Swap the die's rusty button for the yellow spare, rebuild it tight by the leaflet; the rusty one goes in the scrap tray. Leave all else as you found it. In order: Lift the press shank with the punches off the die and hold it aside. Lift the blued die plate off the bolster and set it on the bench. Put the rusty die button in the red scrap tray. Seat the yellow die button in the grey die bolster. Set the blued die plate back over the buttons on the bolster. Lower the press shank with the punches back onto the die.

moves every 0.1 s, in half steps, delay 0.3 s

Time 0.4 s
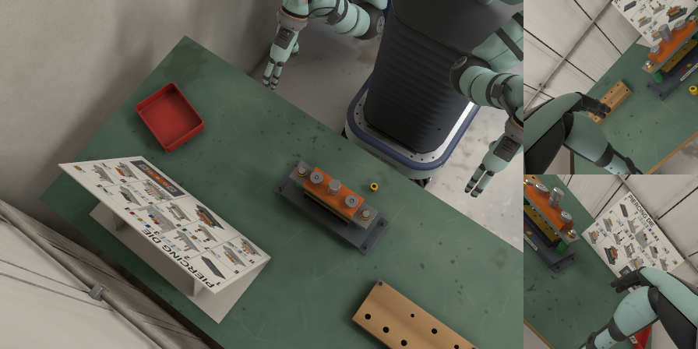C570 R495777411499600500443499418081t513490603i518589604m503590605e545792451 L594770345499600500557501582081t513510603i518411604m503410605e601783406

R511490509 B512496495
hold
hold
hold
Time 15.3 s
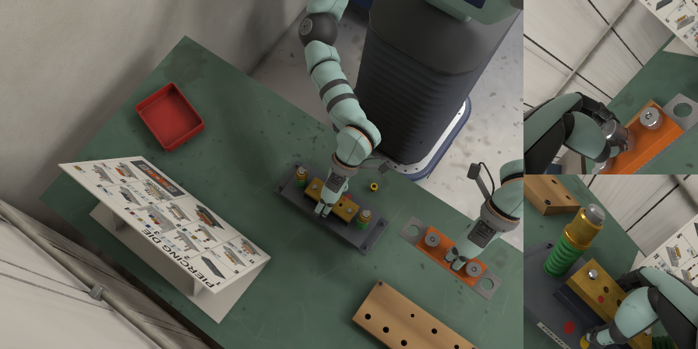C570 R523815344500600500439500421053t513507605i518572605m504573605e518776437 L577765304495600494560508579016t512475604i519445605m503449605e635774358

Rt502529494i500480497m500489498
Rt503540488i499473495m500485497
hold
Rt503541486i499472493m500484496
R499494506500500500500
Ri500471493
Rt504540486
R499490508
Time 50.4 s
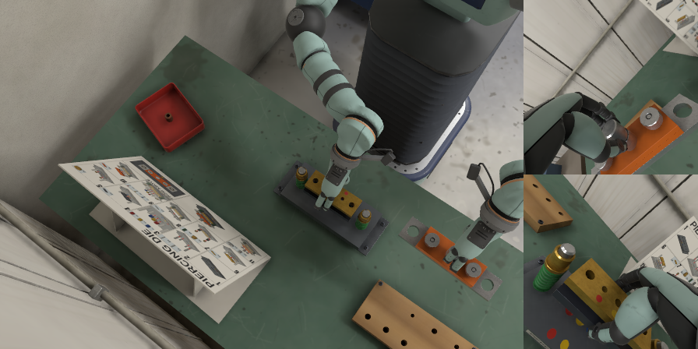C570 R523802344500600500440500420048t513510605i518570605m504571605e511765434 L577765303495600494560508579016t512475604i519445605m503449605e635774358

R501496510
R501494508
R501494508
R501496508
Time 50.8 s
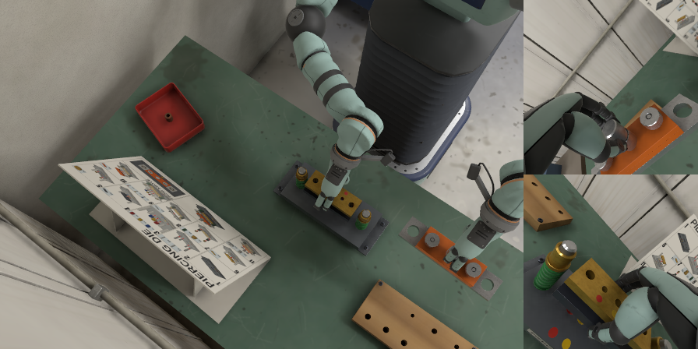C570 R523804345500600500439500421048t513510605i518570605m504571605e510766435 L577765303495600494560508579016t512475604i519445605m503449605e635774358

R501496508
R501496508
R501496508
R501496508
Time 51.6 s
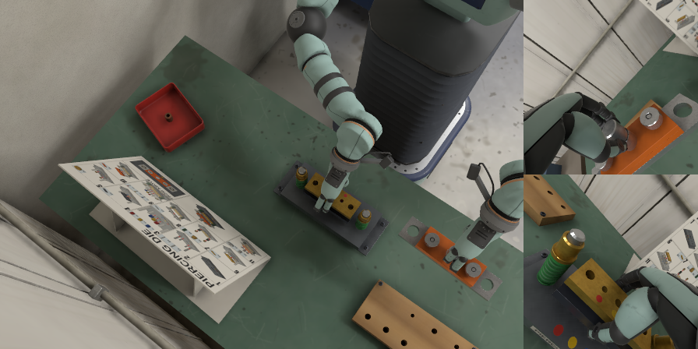C570 R523808345500600500439500421048t513510605i518570605m504571605e511768435 L577765303495600494560508579016t512475604i519445605m503449605e635774358

R501496508
R501496506
R499496506
R499496508
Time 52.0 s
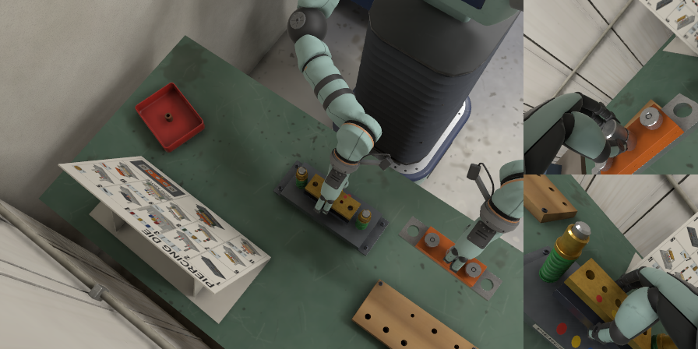C570 R523810345500600500439500421048t513510605i518570605m504571605e511769435 L577765303495600494560508579016t512475604i519445605m503449605e635774358

R501496508
R503496508
R501496508
R501496508
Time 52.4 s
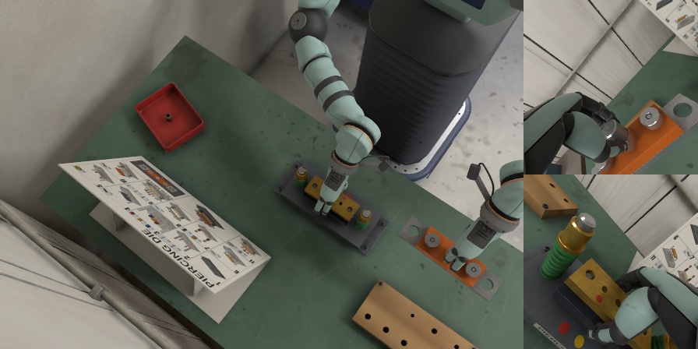C570 R523813345500600500439500421048t512510605i518570605m504571605e512769436 L577765303495600494560508579016t512475604i519445605m503449605e635774358

R501496508
R501496508e506494495
Re504494494
R501484508 L501480508
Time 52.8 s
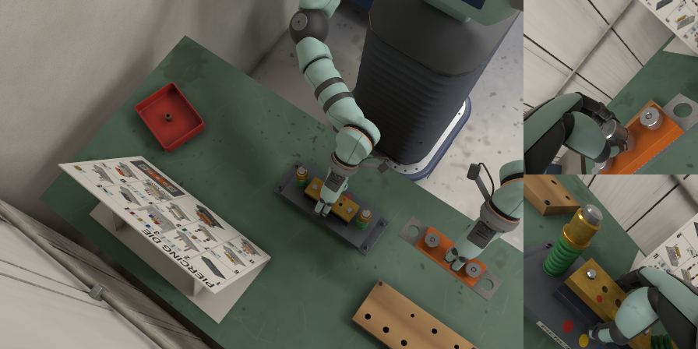C570 R523815345500600500439500421048t512510605i518570605m504571605e512770436 L577765303495600494560508579016t512475604i519445605m503449605e635774358

hold
R499486506
hold
R501486508t504540486m499484497
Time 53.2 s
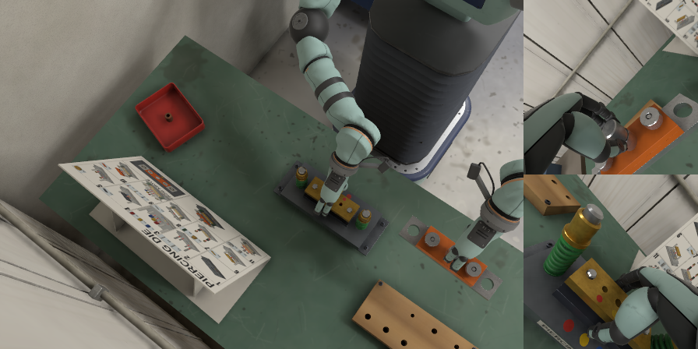C570 R523815345500600500439500421048t512510605i518570605m504571605e512770436 L577765303495600494560508579016t512475604i519445605m503449605e635774358

hold
hold
Rt504539488i500474495m500485497
R501496508t502520497i500487499m500493499
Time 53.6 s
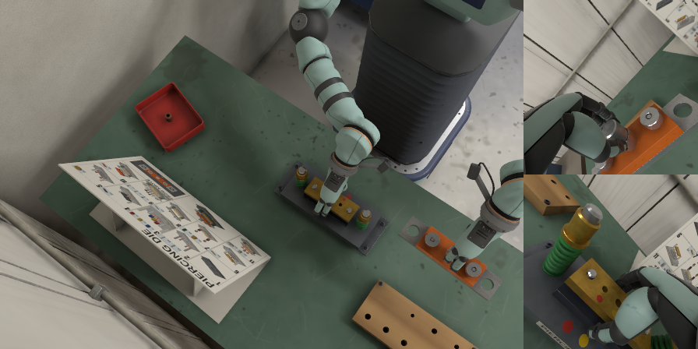C570 R523815345500600500439500421048t512510605i518570605m503571605e512770436 L577765303495600494560508579016t512475604i519445605m503448605e635774358

Rt500499500i499500500m501500500
R501494508i499501500m500501500
Rt500498500i500501500m500501500
Rt500498500i500501500m500502500
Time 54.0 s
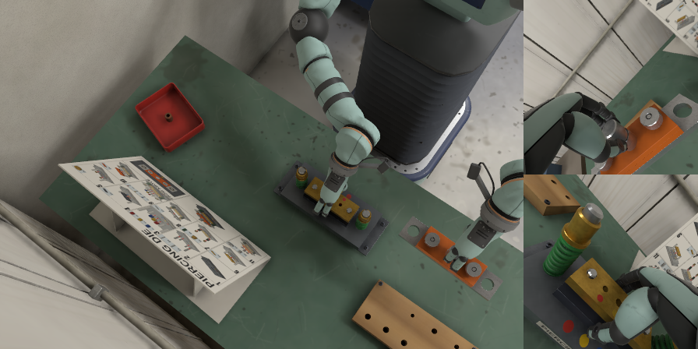C570 R523815345500600500439500421049t513510605i518571606m503571606e512770436 L577765304495600494560508579016t512475604i519445605m503449605e635774358

Rt500497500i500503500m500503500
Rt500491499i500509500m500509500
Ri500511500m500509500
Rt500494500i500506500m501505500
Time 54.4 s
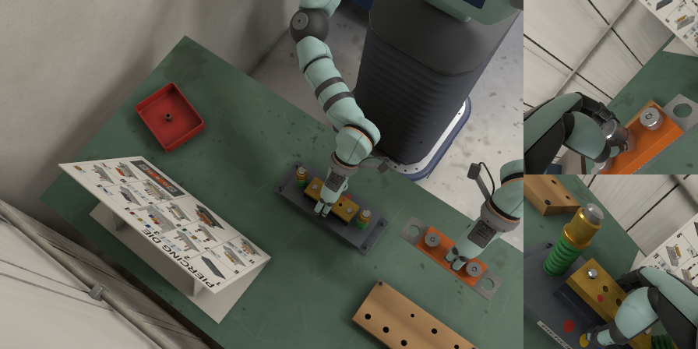C570 R523815345500600500439500421054t513507605i518573605m503574606e512770436 L577765304495600494560508579016t512475604i519445605m503449605e635774358

Rt500498500i500500499m501500499
Ri500496500m500497500
Ri500497500m500497500
Rt500501500i500498500
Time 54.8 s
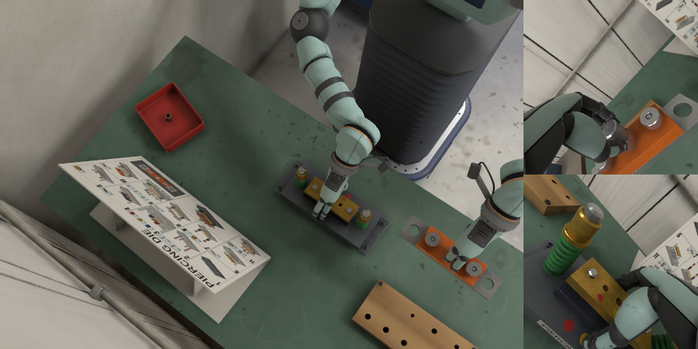C570 R523815345500600500439500421071t512499604i518583606m503582606e512770436 L577765304495600494560508579016t512475604i519445605m503449605e635774358

hold
hold
hold
R499474506
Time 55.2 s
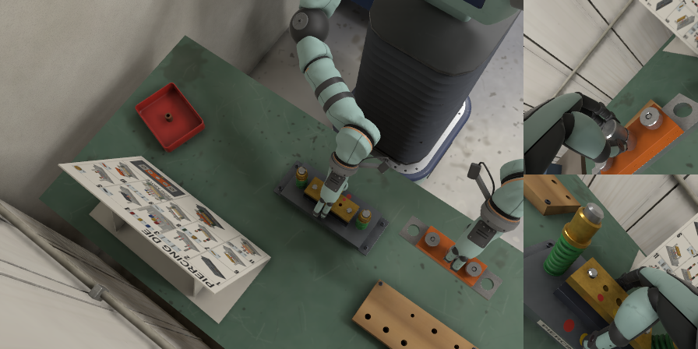C570 R523815345500600500439500421067t512499604i518579605m503579606e512770436 L577765304495600494560508579016t512475604i519445605m503449605e635774358

R499452506
R499430508
R497412508 L499480510
R491402511 L486480519
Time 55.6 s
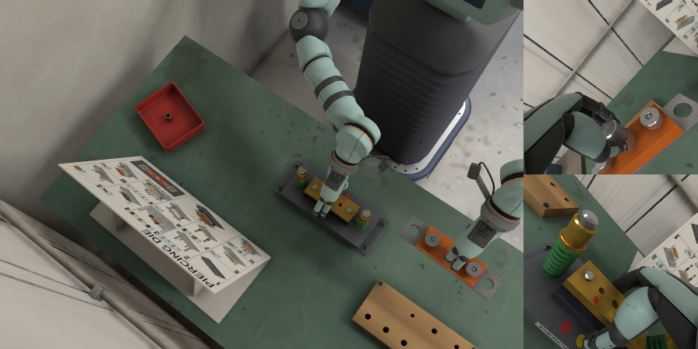C570 R523812345500600500439500421066t512500604i518579605m503579606e512769436 L577765304495600494560508579016t512475604i519445605m503449605e635774358

R482398519 L471482532
R467414531 L452482544498498502500
R452436542e458478521 L437480555498498504500
R433460556 L426480566498498504500
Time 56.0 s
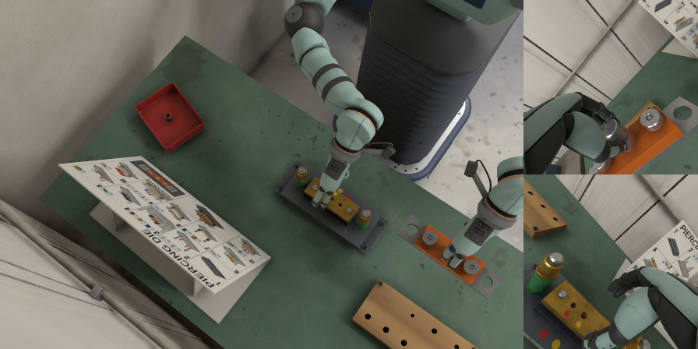C570 R522793345500600500439500421066t512500604i518579605m503578606e509764435 L575765305495600494560508579016t512475604i519445605m503448605e634774358

R420478567 L422480572e442506517
R415488573 L420482571498498504500
R413490573 L420482571
R414492571 L422482572500498504500
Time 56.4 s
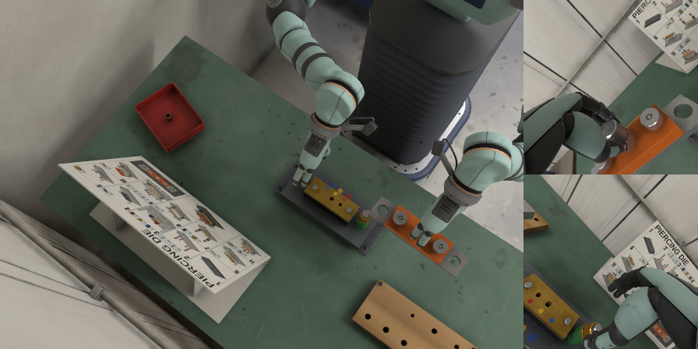C570 R510782355500600499439499420066t512500604i518579605m503578606e499760440 L560765316493599492559510580016t512475604i519445605m503448605e627775360

R416492571 L422482570498496504500
R422492566 L424482568498496504500
R433492558 L428482564498498504500
R450494544 L443492553
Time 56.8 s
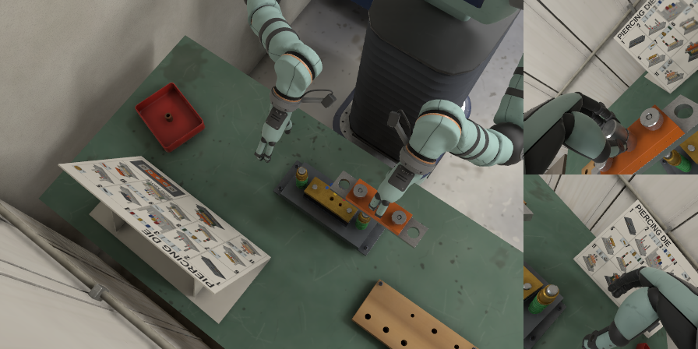C570 R490781369500600499439500420066t512500604i518579605m503578606e487762455 L542765331491599491557513581016t512475604i519445605m503449605e613776364

R467494531502498502500 L460502543500500504500
R487494517 L478518526
L493528513
L501530506
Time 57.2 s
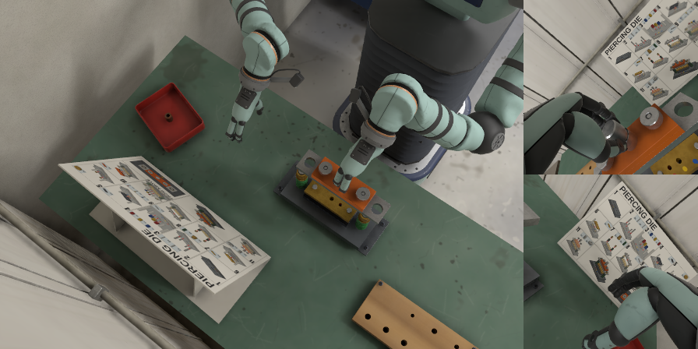C570 R476780380501600499440500420066t512500604i518579605m503578606e480762467 L526766343489599490555515582016t512475604i519445605m503448605e601774370

L506522503
R504494504 L506504503
hold
hold
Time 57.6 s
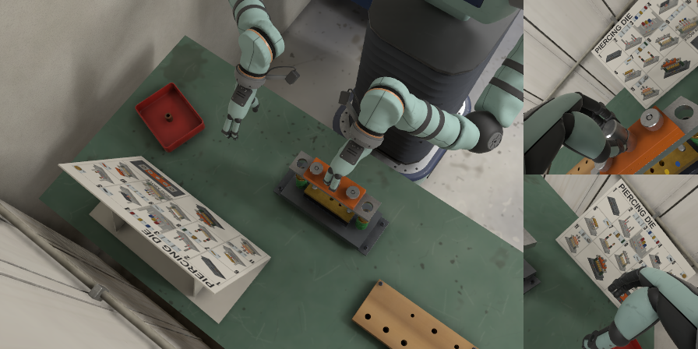C570 R475780381500600500440500420066t512500604i518579605m503578606e479762469 L523776345489599490555515582016t512475604i519445605m503448605e602778372

hold
hold
hold
R506494503
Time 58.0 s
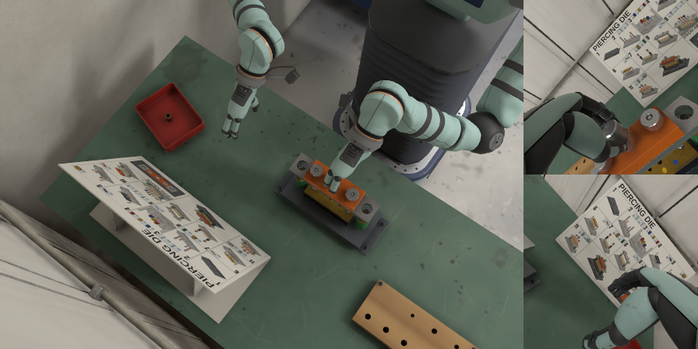C570 R475780381500600500440500420066t512500604i518579605m503578606e479762469 L523777345488599490555515582016t512475604i519445605m503448605e603779372

R508494503
R508494503
hold
hold
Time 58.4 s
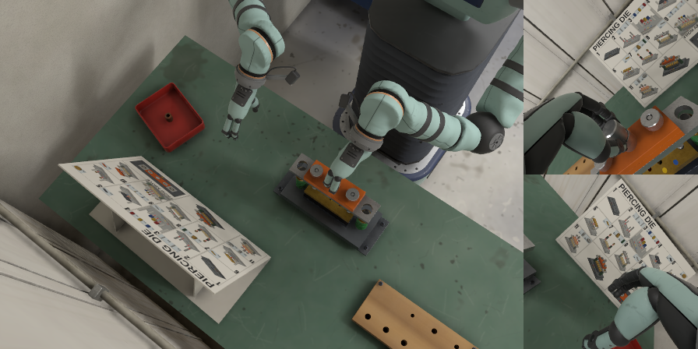C570 R475780381500600500440500420066t512500604i518579605m503578606e479762469 L523777345488599490555515582016t512475604i519445605m503448605e603779372

L506484504
L506484503498498502500
L506484503
L506484503500500502500
L506484503500500502500
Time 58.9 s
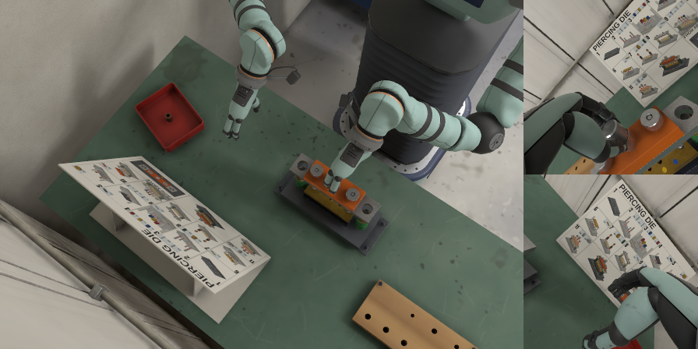C570 R475780380500600500440500420066t512500604i518579605m503578606e479762469 L524777345488599490555515582016t512475604i519445605m503448605e603780372

L506484503500498504500
hold
L506484504
hold
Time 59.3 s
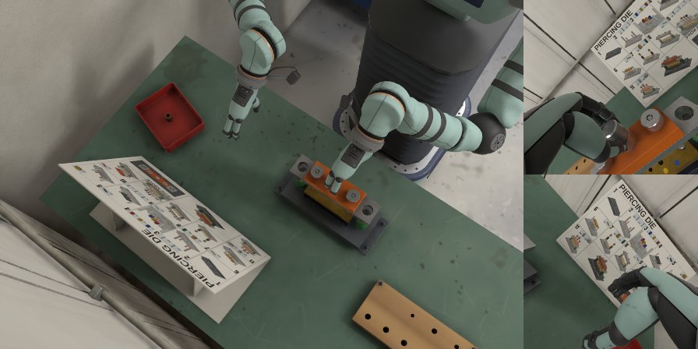C570 R475780380500600500440500420066t512500604i518579605m503578606e479762469 L524778345487599489554516582016t512475604i519445605m503448605e604780372

hold
hold
L504484504500500502500
L504486504500500504500
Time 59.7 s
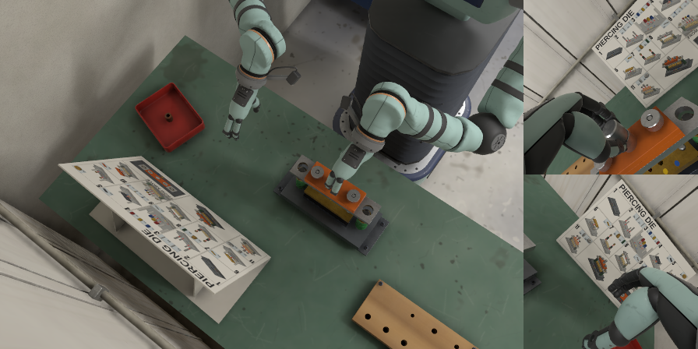C570 R475780380500600500440500420066t512500604i518579605m503578606e479762469 L524778345486598489554517583016t512475604i519445605m503448605e605781372

L504488502
L504488502500500502500
L506490504500500502500
L506490504
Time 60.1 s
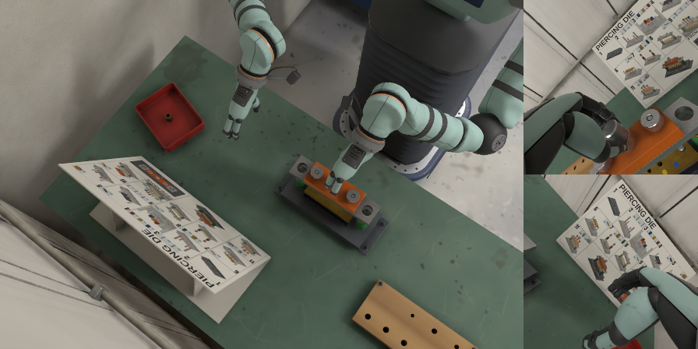C570 R475780380500600500440500420066t512500604i518579605m503578606e479762469 L524778344485598489553518583016t512475604i519445605m503448605e605781372

L506492504
L504492504
L504492504
L506492504
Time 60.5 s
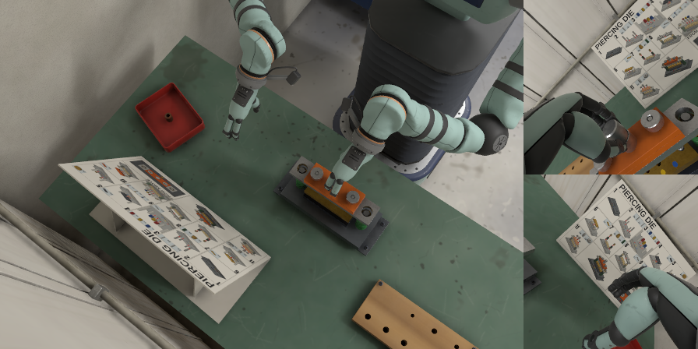C570 R475780380500600500440500420066t512500604i518579605m503578606e479762469 L524780344484598489553518583016t512475604i519445605m503448605e606782372

L506492504
L504492504
L504492504
L506492504
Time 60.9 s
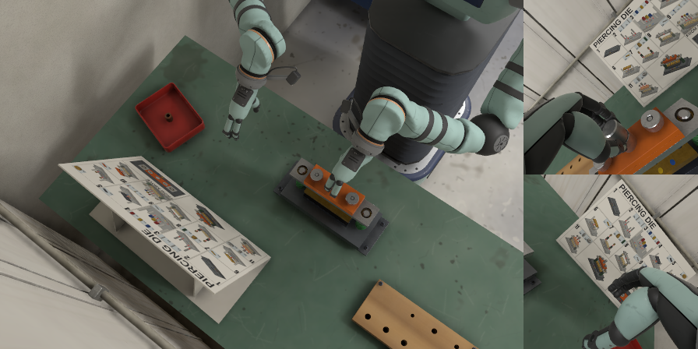C570 R475780380500600500440500420066t512500604i518579605m503578606e479762469 L524782344484598489553518583016t512475604i519445605m503448605e607783373

L506492504
L504494504
L504496502
L506498503
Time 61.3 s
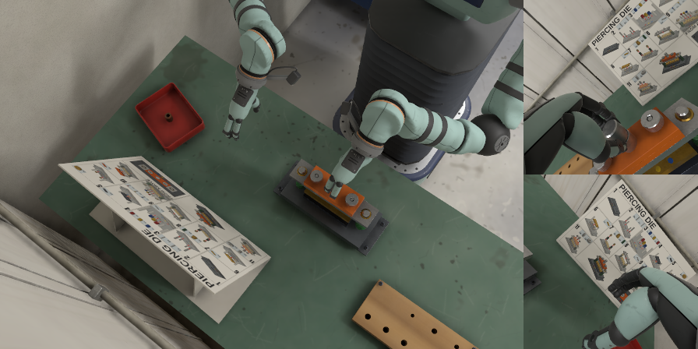C570 R475780380500600500440500420066t512500604i518579605m503578606e479762469 L524784344484598489553518583016t512475604i519445605m503448605e608784373

L506500501
L504484500
hold
L506486501
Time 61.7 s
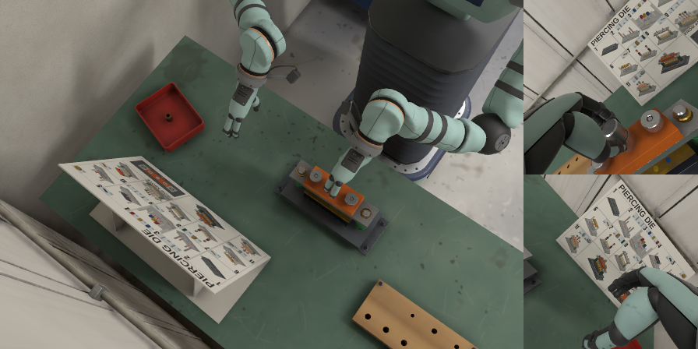C570 R475780381500600500440500420066t512500604i518579605m503578606e479762469 L523785345484598489553518583015t512475604i519445605m503449605e608784373

hold
hold
hold
hold
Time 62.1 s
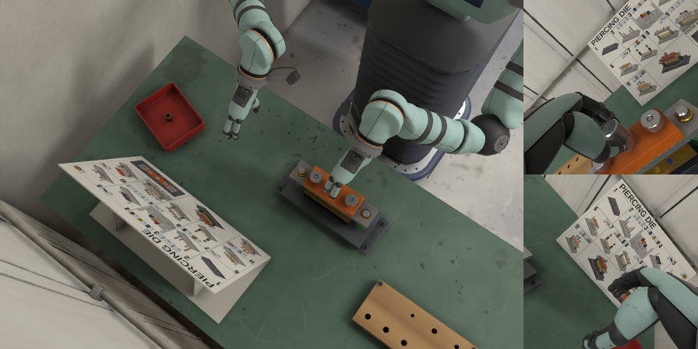C570 R475780380500600500440500420066t512500604i518579605m503578606e479762469 L523785344484598489553518583016t512475604i519445605m503449605e608784373

L506482503
L506478503
L506476503
L506476504502500502500
L506476504
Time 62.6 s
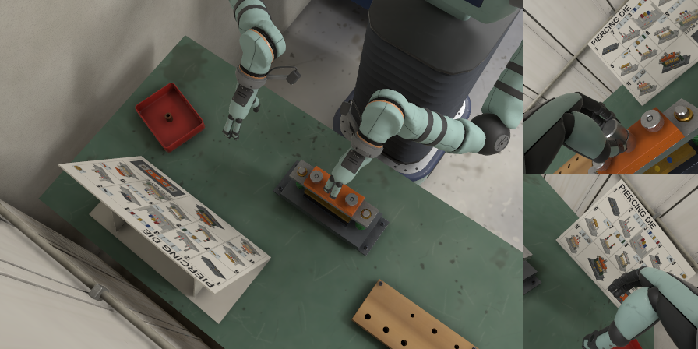C570 R475780381500600500440500420066t512500604i518579605m503578606e479762469 L524784344484598489553518583016t512475604i519445605m503448605e608784373

L506476503502500502500
L504476502502498504500
L504478502502498504500
L506480504502500502500
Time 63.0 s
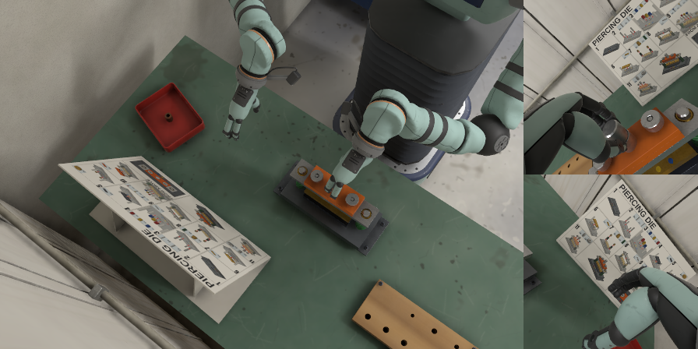C570 R475780380500600500440500420066t512500604i518579605m503578606e479762469 L524783344484598490553517583016t512475604i519445605m503448605e607784373

L506482504
hold
hold
hold
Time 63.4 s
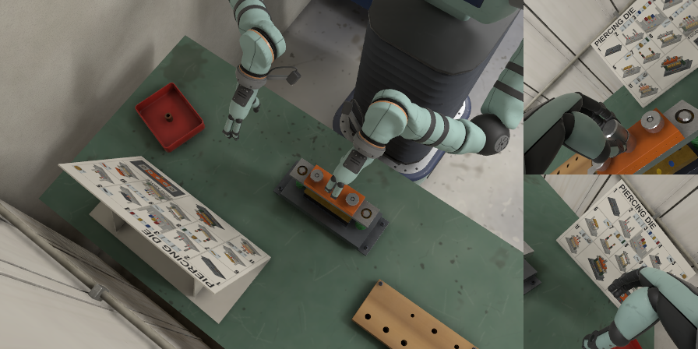C570 R475780380500600500440500420066t512500604i518579605m503578606e479762469 L524782344482598492552517584016t512475604i519445605m503448605e607783373

hold
L508482501
hold
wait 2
L506484504
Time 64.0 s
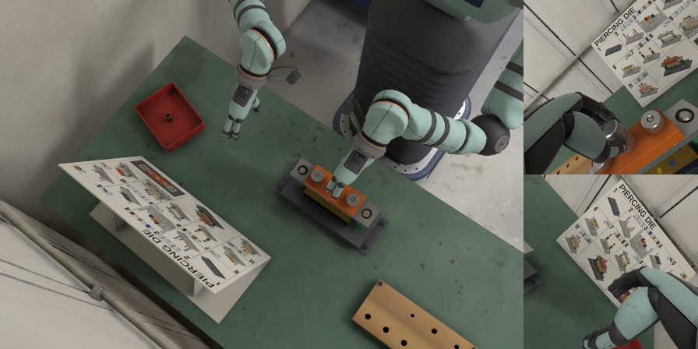C570 R475780381500600500440500420066t512500604i518579605m503578606e479762469 L524782344482598492552517584016t512475604i519445605m503448605e608783373

L503484506
L503484506498500498500
L503484506
L501486508498500500500
L503488506
L506490504
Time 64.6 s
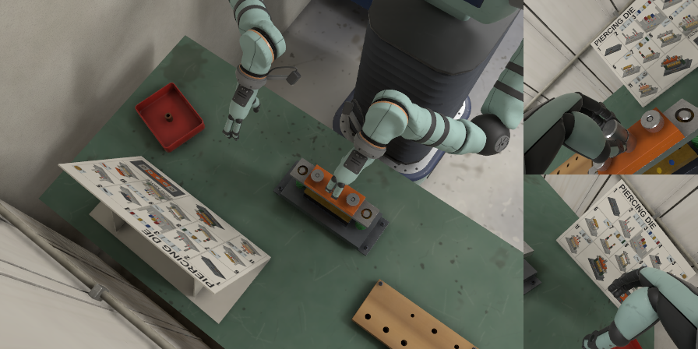C570 R475780380500600500440500420066t512500604i518579605m503578606e479762469 L524783344483598491552517583016t512475604i519445605m503448605e607783373

L506492504
L504494504
L504494504
L504498504
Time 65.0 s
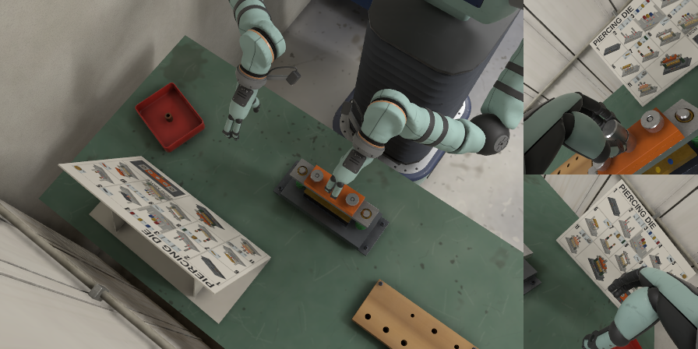C570 R475780380500600500440500420066t512500604i518579605m503578606e479762469 L524784344483598490553517583016t512475604i519445605m503448605e608784373

L504484502
hold
hold
hold
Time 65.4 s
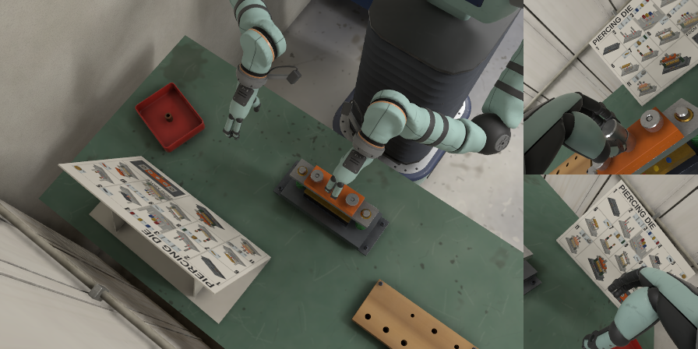C570 R476780381500600500440500420066t512500604i518579605m503578606e479762469 L524785345482598490552518583015t512475604i519445605m503448605e608784373

hold
hold
hold
L504484504
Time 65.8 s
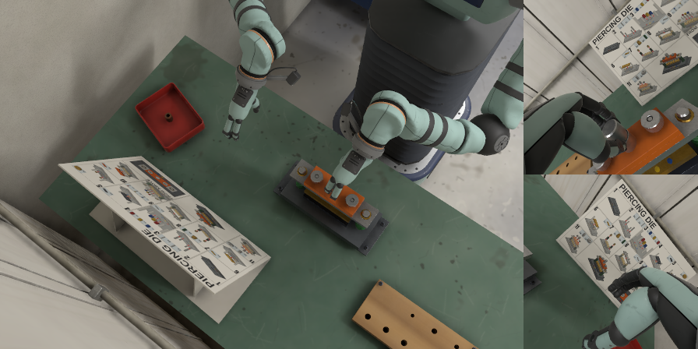C570 R475780380500600500440500420066t512500604i518579605m503578606e479762469 L524784344483598491553517583016t511475604i519445605m503448605e608784373

L504482504
L504478504
L504474504
L504472504500498500500
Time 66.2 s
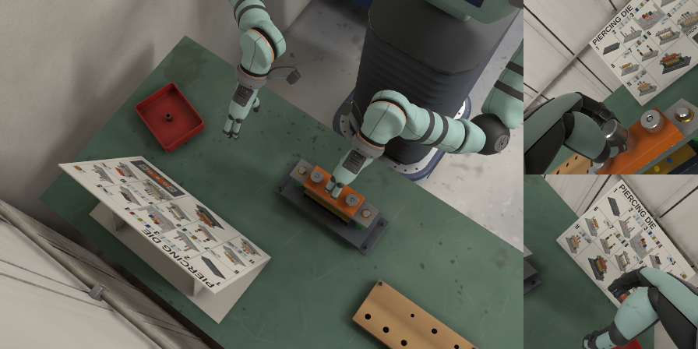C570 R475780381500600500440500420066t512500604i518579605m503578606e479762469 L524784344483598490552517583016t511475604i519445605m503448605e608784373

L504474504
L504476504502500500500
L504478504
hold
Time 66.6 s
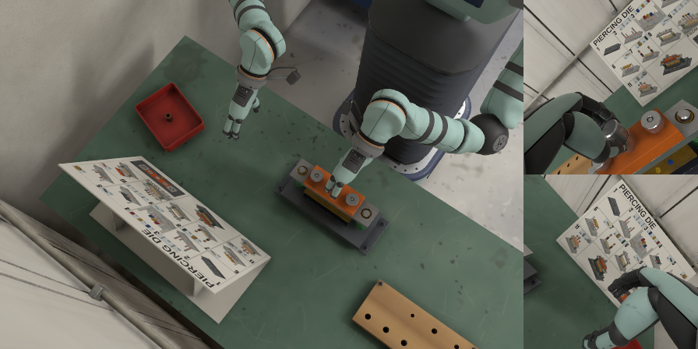C570 R475780380500600500440500420066t512500604i518579605m503578606e479762469 L524783344483598491552517584016t511475604i519445605m503448605e607784374

hold
hold
hold
L506484504500498502500
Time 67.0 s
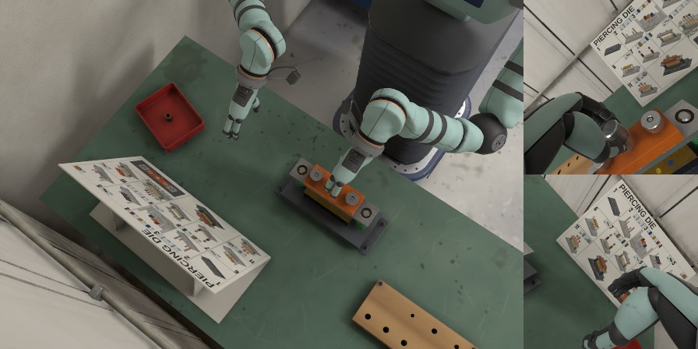C570 R475780380500600500440500420066t512500604i518579605m503578606e479762469 L524782344483598492552516584016t511475604i519445605m503448605e606783374

hold
L506486504500500502500
L506490503
L506492503500500502500
L504492504
L504494504
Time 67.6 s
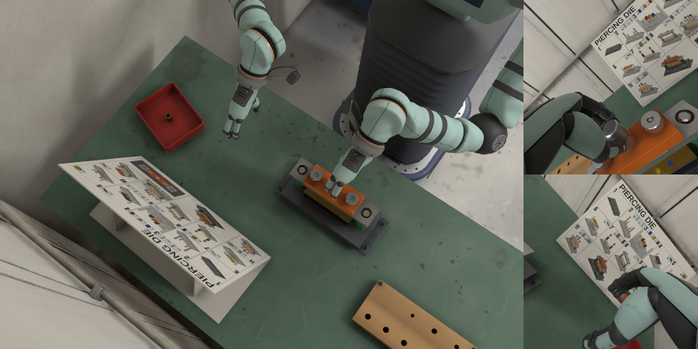C570 R475780380500600500440500420066t512500604i518579605m503578606e479762469 L524782344482598491551517584016t511475604i519445605m503448605e606784374

L504494504
L506494504
L506498503
L504484502
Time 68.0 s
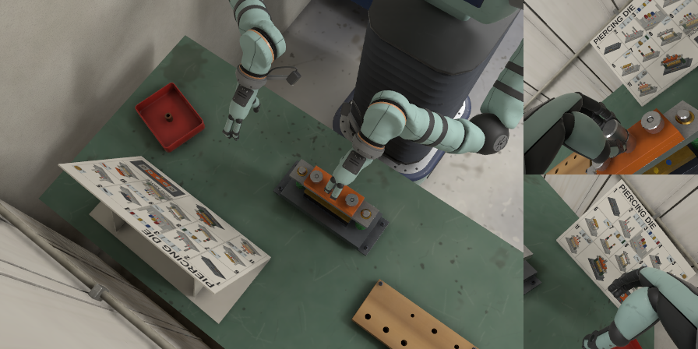C570 R475780380500600500440500420066t512500604i518579605m503578606e479762469 L524784344482598491551517584016t511475604i519445605m503448605e607785374

L506482501
hold
hold
hold
